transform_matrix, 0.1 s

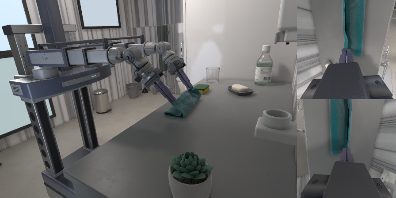R 792 -83 927, 62 16 -77, 78 -2 62, 1. L 789 111 927, 63 -12 -77, -78 -8 -62, 3. Camera 1125 -721 1183, -54 77 -32, 83 55 -8
right matrix: -0.085 0.781 0.618 0.792 0.986 -0.023 0.165 -0.083 0.143 0.624 -0.769 0.927; gripper: 0.001
left matrix: -0.019 -0.777 0.629 0.789 -0.989 -0.077 -0.125 0.111 0.145 -0.624 -0.768 0.927; gripper: 0.003

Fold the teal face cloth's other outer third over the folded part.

right matrix: -0.054 0.855 0.516 0.776 0.996 0.012 0.084 -0.085 0.065 0.519 -0.852 0.907; gripper: 0.000
left matrix: 0.013 -0.854 0.521 0.773 -0.997 -0.048 -0.053 0.111 0.070 -0.519 -0.852 0.907
